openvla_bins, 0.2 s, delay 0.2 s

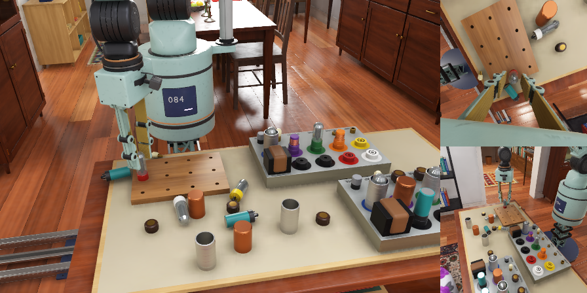R -210 21 975, 4 86 52, -37 49 -79, 44. Base. Camera 617, -3 -86 -52

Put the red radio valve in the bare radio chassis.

128 129 129 128 128 128 64 128 128 128
